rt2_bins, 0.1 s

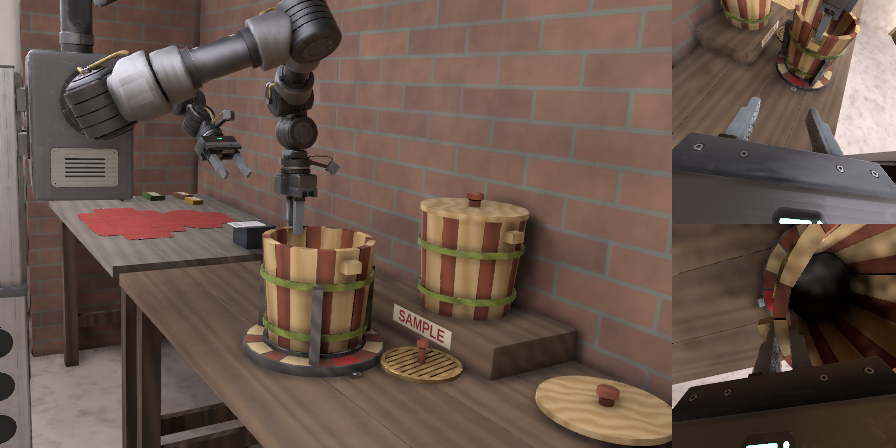R 475 -167 1017, 1 -6 -100, 10 -99 6, 16. L 440 161 1096, 28 -76 -59, -94 -35 0, 62. Base. Camera -69 -1456 1311, 44 88 -20, 90 -44 6

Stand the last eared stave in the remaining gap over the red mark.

0 128 127 128 128 128 128 154 128 128 128 128 128 128 112 128 128 128
